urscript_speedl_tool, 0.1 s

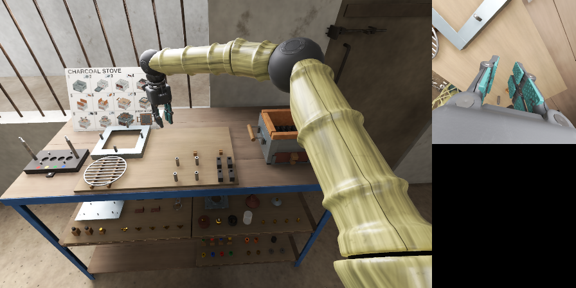R -216 472 732, 0 100 0, 79 0 61, 31. Base. Head -9 39. Camera 617, 0 64 77, 100 0 0

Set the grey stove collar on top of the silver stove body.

speedl(in_tool([0.082, -0.116, 0.015, -0.03, 0.00, 1.07]), a=5)
rq_move(186)
set_base([0.000, 0.000, 0.00])
set_head([0.00, 0.00])
